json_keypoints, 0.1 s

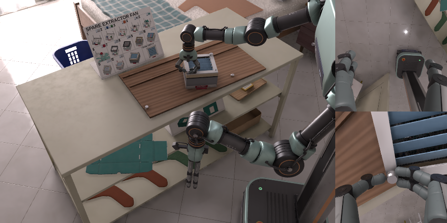R 641 -328 115, 0 0 -100, -99 -15 0, 16, tips 0 -17 130, 12 15 131, -12 16 131. L 512 318 193, 0 0 -100, 0 -100 0, 126, tips 0 75 145, 12 -74 147, -12 -74 147. Base. Camera 450 1027 1214, 15 -68 -71, -98 -20 -2
{"right": {"points": [640.7, -327.2, 234.7, 658.3, -324.9, 114.7, 622.9, -330.3, 114.8], "thumb": [0.0, -17.5, 129.6], "index": [11.5, 14.6, 131.3], "middle": [-11.5, 16.1, 131.0]}, "left": {"points": [512.1, 318.0, 312.5, 511.8, 244.9, 192.5, 511.8, 391.0, 192.5], "thumb": [0.0, 75.1, 145.4], "index": [11.5, -74.1, 146.5], "middle": [-11.5, -74.1, 146.5]}, "base": [0.0, 0.0, 0.000]}

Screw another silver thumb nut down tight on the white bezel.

{"right": {"points": [640.9, -327.2, 235.0, 661.5, -324.6, 114.9, 620.0, -330.9, 115.0], "thumb": [0.0, -19.6, 129.6], "index": [11.5, 17.9, 131.4], "middle": [-11.5, 19.5, 131.1]}, "base": [-0.1, 0.1, 0.000]}
